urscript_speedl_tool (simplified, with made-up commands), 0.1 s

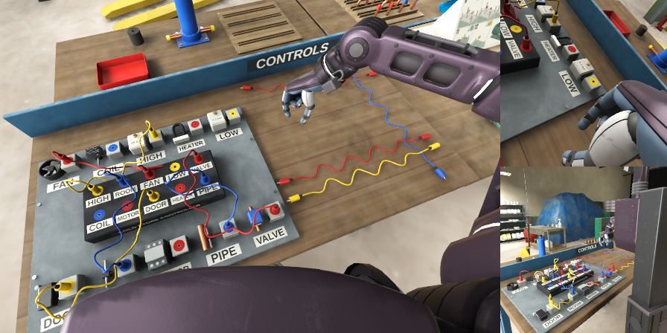R 107 422 358, 2 96 -27, -77 19 61, 16, tips 13 19 105, 13 59 105, 6 36 63, -8 34 56, -18 33 50. Base. Head 0 62. Camera 609, 0 88 47, 100 0 0

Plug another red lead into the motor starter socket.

speedl(in_tool([-0.233, -0.181, 0.019, 0.02, -0.80, 0.56]), a=5)
rq_move(204)
set_thumb([0.000, 0.000, 0.000])
set_index([0.000, 0.000, 0.000])
set_middle([0.000, 0.000, 0.000])
set_ring([0.000, 0.000, 0.000])
set_little([0.000, 0.000, 0.000])
set_base([0.000, 0.000, 0.00])
set_head([0.00, 0.00])
